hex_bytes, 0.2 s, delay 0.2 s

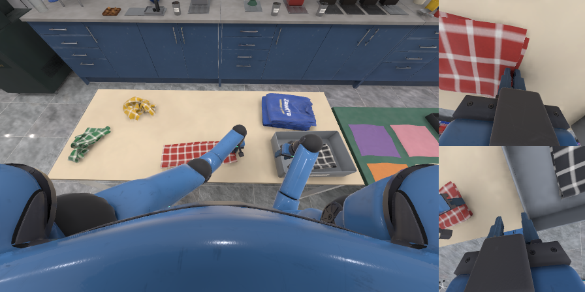R 327 704 316, -10 97 21, 97 14 -18, 40. L 94 851 417, -3 100 1, 100 3 4, 9. Base. Head 0 62. Camera 867, 0 88 47, 100 0 0

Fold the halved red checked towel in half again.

80080080080080080091F800800800800800800FFF800800800800800
